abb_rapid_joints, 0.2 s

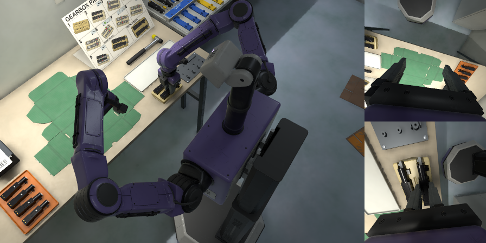R joints 119 46 48 114 -58 -76 -4, 453 -196 39, 0 0 -100, -99 11 0, 21. L joints 152 44 54 107 96 111 -167, 427 189 309, 0 0 -100, 0 100 0, 94. Torso joints 686. Base. Camera -108 499 1260, 29 -41 -86, -82 -57 0
T_ROB_R: MoveAbsJ [118.7,46.1,48.2,114.4,-58.0,-75.8,-3.9], vmax, fine, tool0;
T_ROB_R: g_MoveTo 21.0;
T_ROB_L: MoveAbsJ [151.7,43.5,53.7,106.7,96.3,110.8,-166.6], vmax, fine, tool0;
T_ROB_L: g_MoveTo 94.0;
Set_torso [686.1];
Set_base [0.0,0.0,0.0];

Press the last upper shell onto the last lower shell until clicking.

T_ROB_R: MoveAbsJ [117.7,45.8,47.9,114.1,-59.2,-74.6,-4.0], vmax, fine, tool0;
T_ROB_R: g_MoveTo 0.0;
